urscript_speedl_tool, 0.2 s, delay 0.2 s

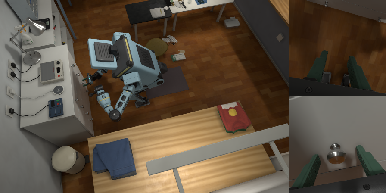R -746 2036 1172, -88 42 -22, -23 1 97, 70. L -472 1793 868, -20 98 9, -24 -14 96, 39. Base. Camera 2414, 0 90 44, 100 1 0

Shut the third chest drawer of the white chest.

speedl(in_tool([0.001, 0.004, -0.128, 0.00, 0.00, 0.00]), a=5) # right
rq_move(92) # right
speedl(in_tool([0.000, 0.000, 0.000, 0.00, 0.00, 0.00]), a=5) # left
rq_move(164) # left
set_base([0.000, 0.000, 0.00])
